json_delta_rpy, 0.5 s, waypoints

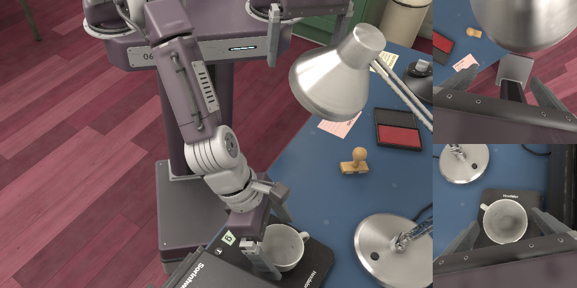R 562 94 80, 20 45 -87, 90 -43 -1, 110. L 295 180 306, 0 0 -100, 0 -100 0, 110. Camera 887 -65 746, -66 9 -74, 14 99 -1

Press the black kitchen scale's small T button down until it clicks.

{"right": {"position": {"x": -28.7, "y": -48.7, "z": 58.4}, "rotation": {"roll": -4.6, "pitch": 3.2, "yaw": -12.9}, "grip": 0.63}, "left": {"position": {"x": -0.5, "y": -0.3, "z": 0.3}, "rotation": {"roll": 0.1, "pitch": -0.1, "yaw": 0.0}}}
